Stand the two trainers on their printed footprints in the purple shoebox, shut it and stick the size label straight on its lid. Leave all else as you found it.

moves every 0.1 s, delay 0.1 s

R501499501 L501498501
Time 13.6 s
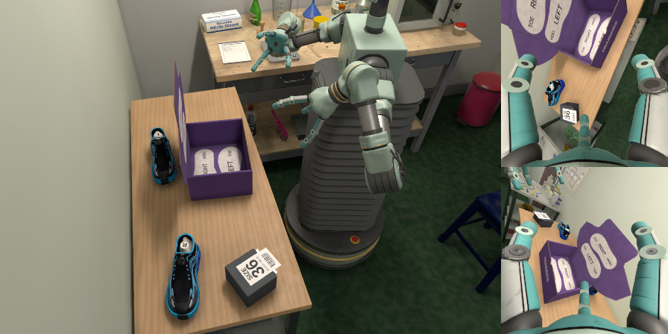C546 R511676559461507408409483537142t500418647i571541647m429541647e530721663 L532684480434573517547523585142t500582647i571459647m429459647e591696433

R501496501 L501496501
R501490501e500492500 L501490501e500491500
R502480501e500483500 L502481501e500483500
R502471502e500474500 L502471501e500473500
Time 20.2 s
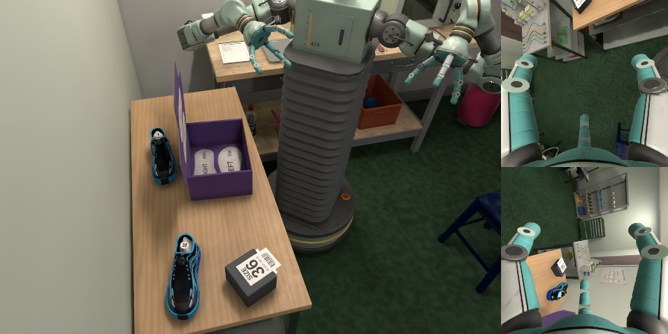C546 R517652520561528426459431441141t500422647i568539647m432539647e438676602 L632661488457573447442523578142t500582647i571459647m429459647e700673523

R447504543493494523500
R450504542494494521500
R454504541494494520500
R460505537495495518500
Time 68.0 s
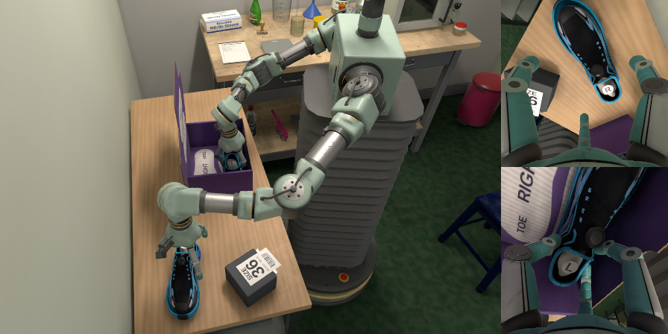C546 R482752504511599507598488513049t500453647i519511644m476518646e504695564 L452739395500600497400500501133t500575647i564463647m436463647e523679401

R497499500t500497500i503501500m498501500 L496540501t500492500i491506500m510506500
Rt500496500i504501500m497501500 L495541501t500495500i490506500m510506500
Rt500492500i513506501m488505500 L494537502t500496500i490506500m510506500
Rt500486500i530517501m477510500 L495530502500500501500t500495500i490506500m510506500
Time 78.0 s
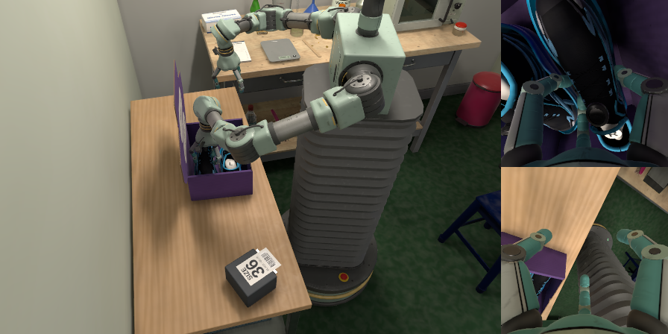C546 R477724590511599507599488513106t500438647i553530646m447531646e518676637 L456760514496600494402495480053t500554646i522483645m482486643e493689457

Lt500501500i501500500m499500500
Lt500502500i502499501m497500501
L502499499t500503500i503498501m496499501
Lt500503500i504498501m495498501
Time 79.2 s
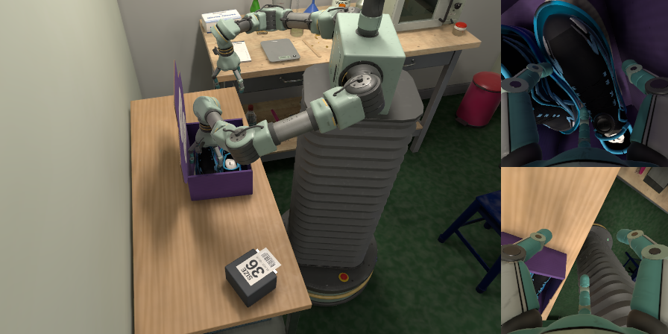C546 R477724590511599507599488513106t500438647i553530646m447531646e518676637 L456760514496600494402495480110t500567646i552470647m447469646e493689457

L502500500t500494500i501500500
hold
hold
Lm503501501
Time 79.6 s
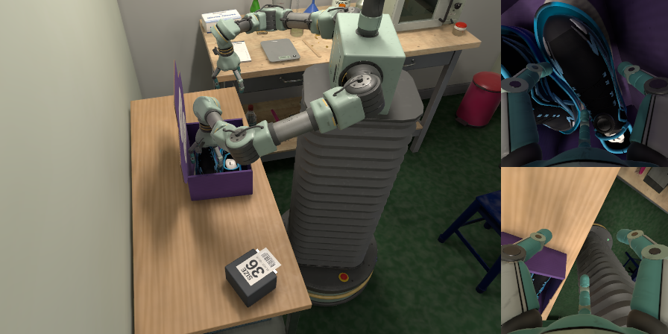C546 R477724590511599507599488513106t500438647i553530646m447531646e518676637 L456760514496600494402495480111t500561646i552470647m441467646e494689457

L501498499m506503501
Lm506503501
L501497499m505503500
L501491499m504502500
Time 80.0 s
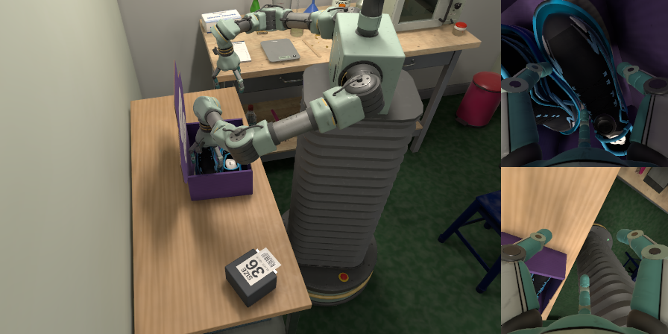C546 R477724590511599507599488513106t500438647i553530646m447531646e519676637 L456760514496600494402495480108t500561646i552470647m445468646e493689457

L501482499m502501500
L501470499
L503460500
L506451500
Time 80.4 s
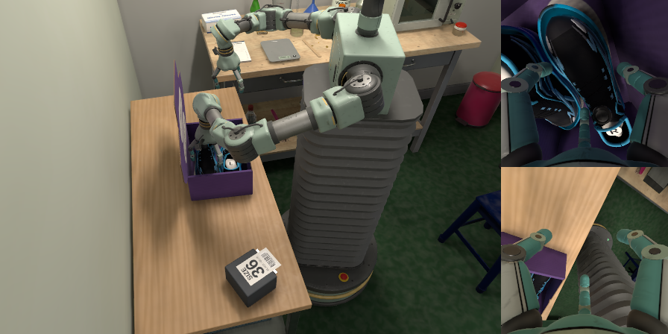C546 R477724590511599507599488513106t500438647i553530646m447531646e519676637 L456755514496600494402495480105t500561646i553470647m448470646e492686456

L510446501
L511447501
L512453501
L510464500
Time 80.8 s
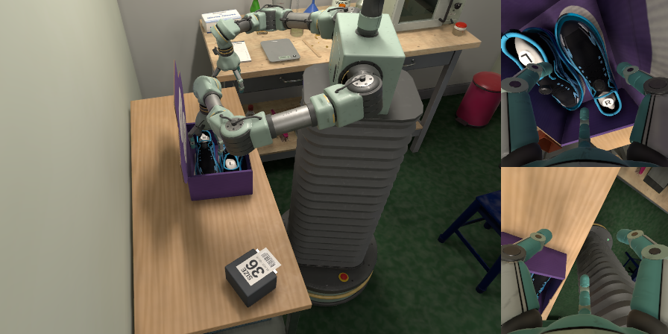C546 R477724590511599507599488513106t500438647i553530646m447531646e519676637 L459736514495600494402494480105t500561646i553470647m448470646e489673453

L508474500
L504485500
hold
hold
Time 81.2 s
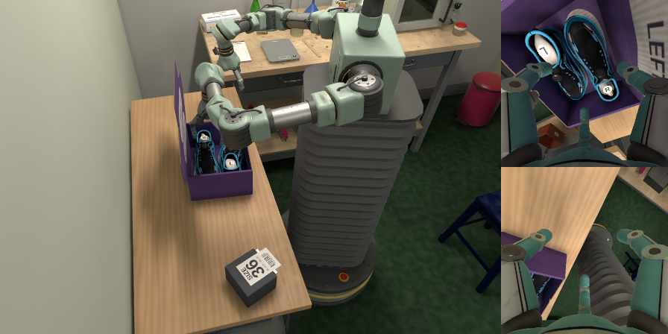C546 R477724590511599507599488513106t500438647i553530646m447531646e518676637 L461727515496600494402495480105t500561646i553470647m448470646e489668452

hold
L498504506500501501500
L493510514499503503500
L487520525499506506500
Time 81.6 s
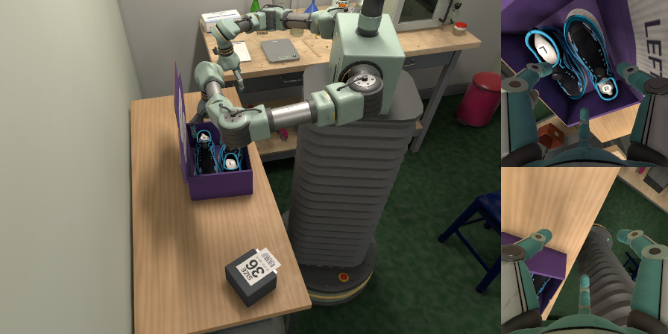C546 R477724590511599507599488513106t500438647i553530646m447531646e518676637 L460729516495600493402494481105t500561646i553470647m448470646e488669454

L483528532499507508500
L485538529500506508500e500520533
L490543520500504506500
L496540508
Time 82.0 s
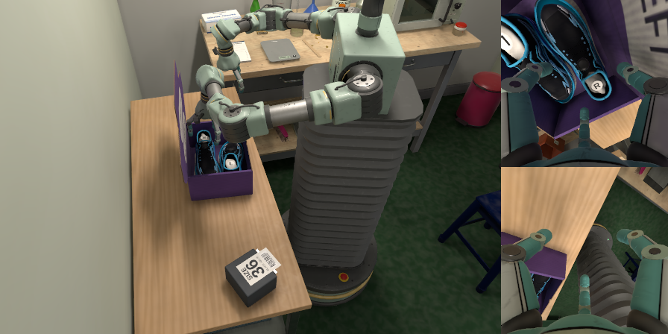C546 R477725590511599507599488513106t500438647i553530646m447531646e518676637 L454739526487599493402486488105t500561646i553470647m448470646e488673463

L500533502
L501525498
L502520498e502508505
L502512499500500500500e501502504
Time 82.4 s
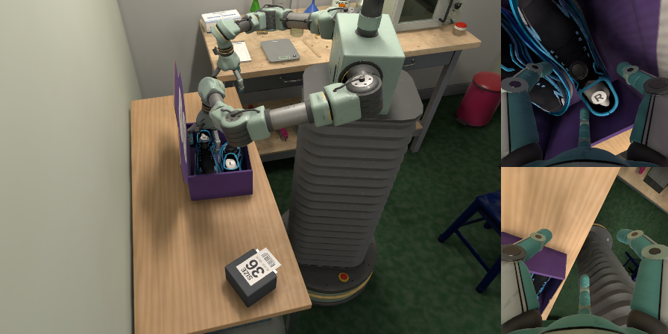C546 R477724590511599507599488513106t500438647i553530646m447531646e518676637 L453751527485599493402485489105t500561646i553470647m448470646e490681467

hold
hold
hold
hold
Lt500496500i497502500m504502500
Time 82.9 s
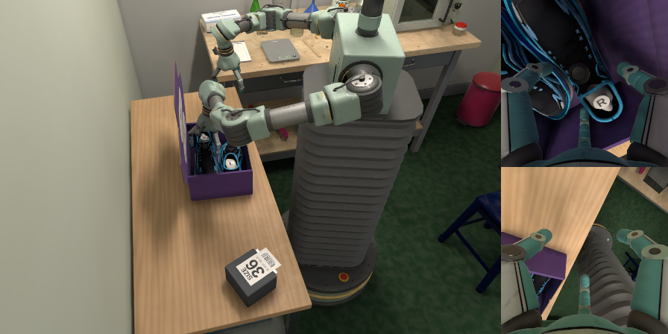C546 R477725590511599507599488513106t500438647i553530646m447531646e519676637 L454753527485599493402485489105t500561646i553470647m448470646e490681467

Lt500488500i490506500m511506500
L501499499m511506500
Lt500492500i490506500m511506500
Lt500496500i490506500m510506500
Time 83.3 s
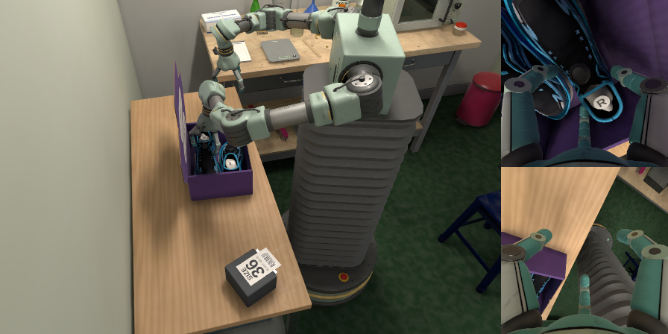C546 R477724590511599507599488513106t500438647i553530646m447531646e519676637 L454753527485599493402485489083t500550647i543475647m458476646e490681467

Lt500496500i490506500m510506500
Lt500491500i489506500m510506500
Li495502500m499500500
Lt500501500i495503500
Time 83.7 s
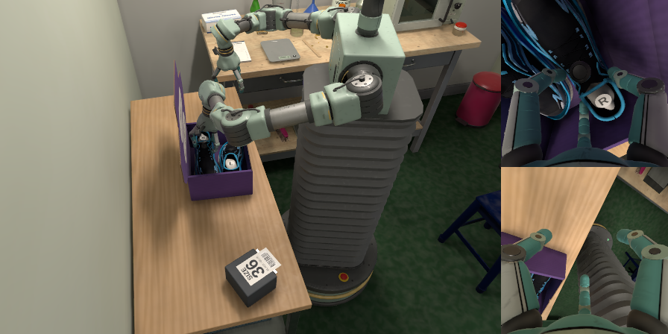C546 R477724590511599507599488513106t500438647i553530646m447531646e518676637 L454753527485599493402485489067t500545647i532480647m465478647e490681467

Lt500496499i496504498m506505498
Lt500492499i491507497m513509497
Lt500487498i487509496m516510496
Lt500487498i490508497m511508497
Lt500484497m508510497
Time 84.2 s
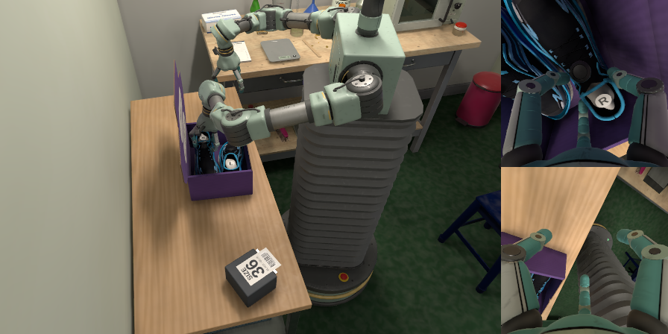C546 R477724590511599507599488513106t500438647i553530646m447531646e518676637 L454753527485599493402485489056t500546647i524483645m473481645e490681468

Li497507499m505510498
Lt500486497i498507499
Li499508499m504511498
hold
Li499509499m503512498
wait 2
Li500508499m502512498
hold
Li501509499
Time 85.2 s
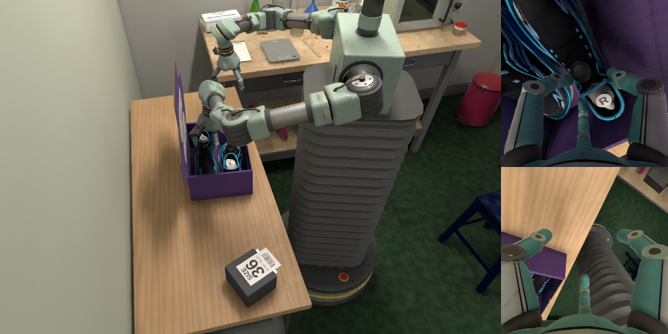C546 R477724590511599507599488513106t500438647i553530646m447531646e518676637 L454753527486599493402485489053t500545646i522485645m474483645e490681468

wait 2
L501499498i502509499m501512498
L501498496
L501498493
L501498490500499501500
L501498489
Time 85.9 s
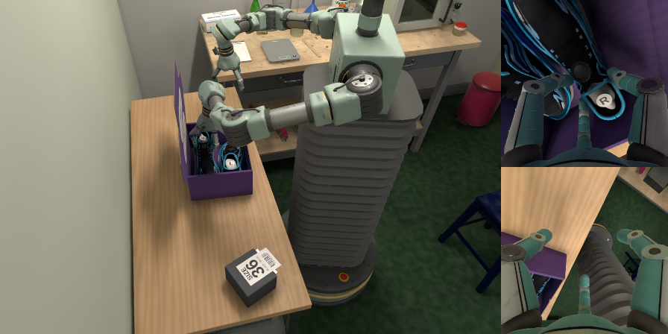C546 R477725590511599507599488513106t500438647i553530646m447531646e518676637 L454753526486599493402485489053t500545646i522486645m473484646e490681466

L501498489
L501499490500499500500
L501500493
hold
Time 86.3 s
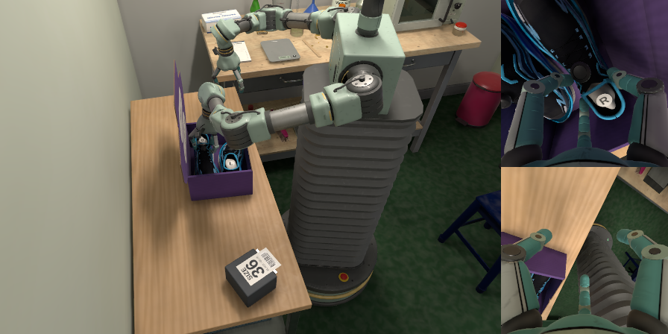C546 R477724590511599507599488513106t500438647i553530646m447531646e518676637 L454753523485599492402485488053t500545646i522486645m473484646e490680464

L501500498
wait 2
Lt500493499i501503500m502505499
Lt500499500i499500500m500500501
Lt500501500i501499500m499499500
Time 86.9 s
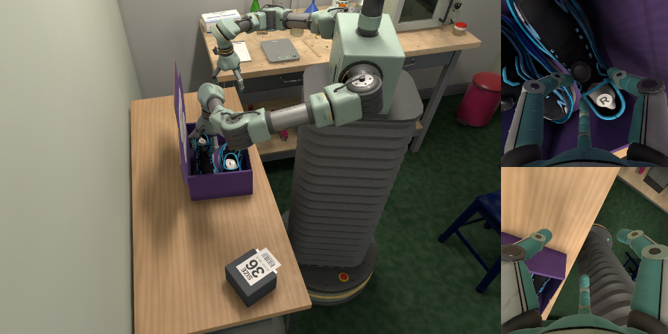C546 R477724590511599507599488513106t500438647i553530646m447531646e518676637 L454753522486599492402485487053t500546646i522486645m473484646e490680463

Lt500502500i503498500m497499500
Lt500503500i505498500m496498500
Lt500507500i512494501m488494500
Lt500517500i523488502m478488500
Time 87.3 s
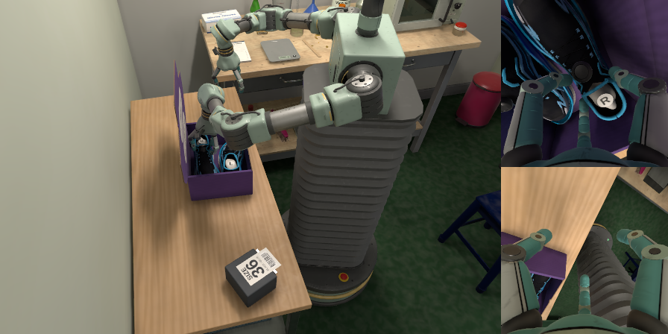C546 R477724590511599507598488513106t500438647i553530646m447531646e518676637 L453753522486599492402485487061t500550647i526484645m470482646e490681463

Li523487502m480489501
Lt500507500i517491501
Lt500498500
Lt500495500
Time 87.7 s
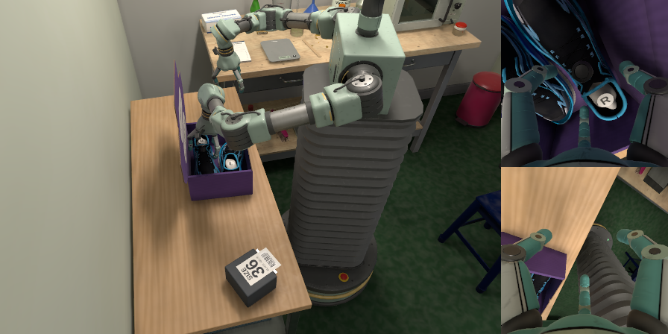C546 R477724590511599507599488513106t500438647i553530646m447531646e518676637 L454753522486599492402485487102t500565647i548472647m450471647e490681463

hold
hold
Li501500500
L501499499
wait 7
L501494499
L501485499
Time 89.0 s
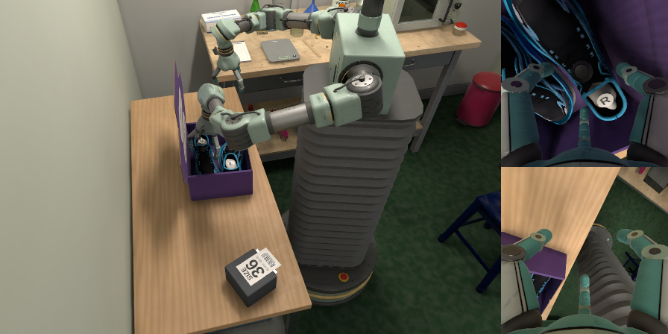C546 R477724590511599507599488513106t500438647i553530646m447531646e518676637 L453753522486599492402485487103t500560647i551471647m449470647e490681463

L502471498
L503457498
L507446495
L514440491
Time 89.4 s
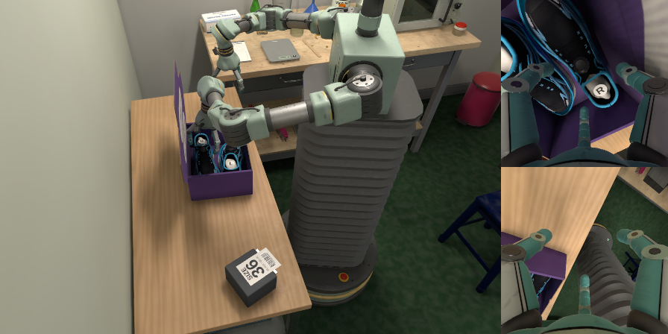C546 R477724590511599507598488513106t500438647i553530646m447531646e518676637 L454741522485599492402484487103t500560647i551471647m449470647e488672461

L520440487
L522444485
L520453487
L516464490
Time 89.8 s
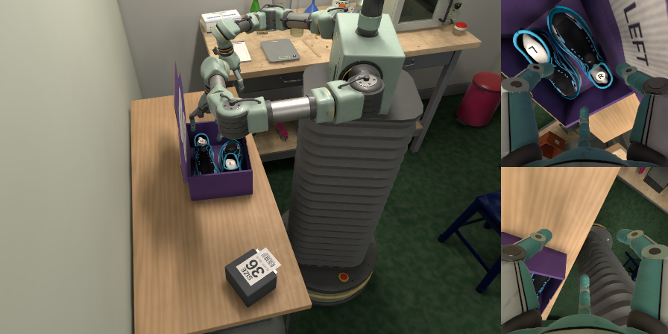C546 R477724590511599507599488513106t500438647i553530646m447531646e519676637 L461721518485599493402484487103t500560647i551471647m449470647e488659454

L510477493
hold
L502496498
hold
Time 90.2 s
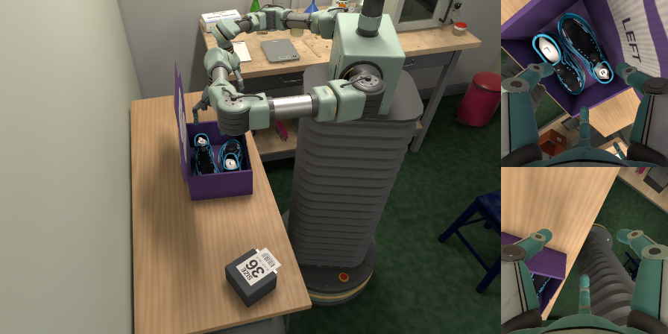C546 R477724590511599507599488513106t500438647i553530646m447531646e518676637 L463716516485599492402485487103t500560647i551471647m449470647e488656452

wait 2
R500498499500501501500
R498499500500502502500
R496499501500503503500
R493499502500505504500
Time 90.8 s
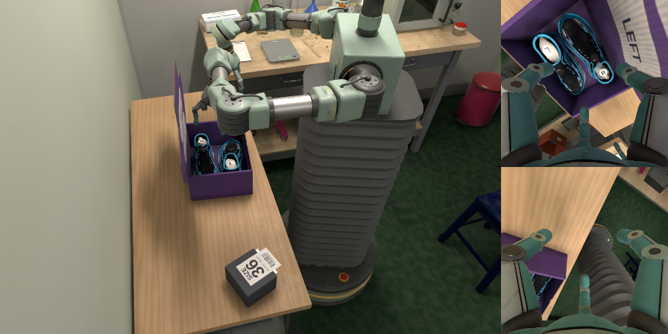C546 R477724590510599506599489512106t500438647i553530646m447531646e519676637 L463716516486599492402485487103t500560647i551471647m449470647e488656452

R490498503500506505500e499499499
R487498504500508507500e499497500
R484498506500509508500e500497501
R481498507500511510500e500498501
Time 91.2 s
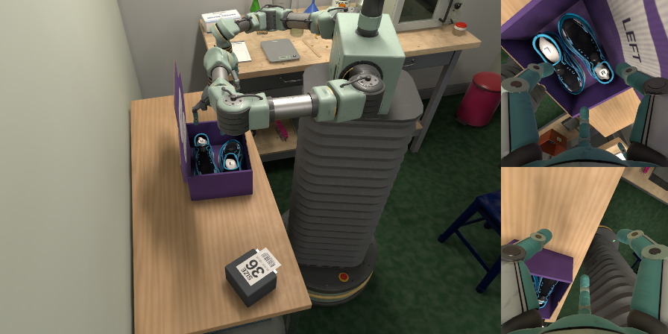C546 R472725591504600506600496504106t500438647i553530646m447531646e519676638 L463716516486599492402485487103t500560647i551471647m449470647e488656452

R477497509500512511500e501500501
R474495510500512513500e501500501
R471494512500513515500e501500501
R468492514500513517500e502500502
